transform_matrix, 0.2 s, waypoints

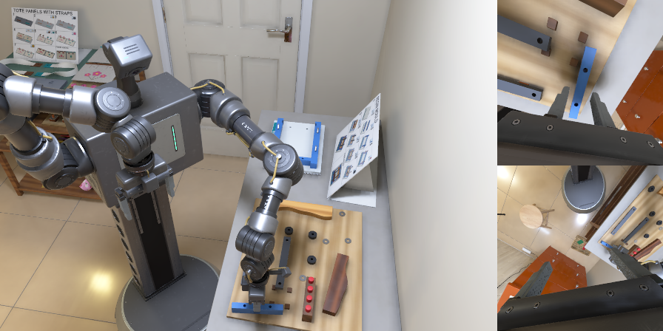R 364 -133 495, 0 0 -100, 0 100 0, 110. L 554 57 76, -1 0 -100, 74 -67 -1, 40. Base. Camera 1091 -397 1282, -58 46 -67, 63 77 -1
right matrix: -1.000 0.000 -0.001 0.364 0.000 1.000 0.002 -0.133 0.001 0.002 -1.000 0.495; gripper: 0.110
left matrix: 0.670 0.743 -0.007 0.554 0.743 -0.670 0.002 0.057 -0.003 -0.006 -1.000 0.076; gripper: 0.040
base: 0.000 0.000 0.000

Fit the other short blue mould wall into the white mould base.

right matrix: -1.000 0.000 0.000 0.364 0.000 1.000 0.001 -0.130 0.000 0.001 -1.000 0.495
left matrix: 0.668 0.744 0.001 0.554 0.744 -0.668 -0.001 0.058 0.000 0.002 -1.000 0.073
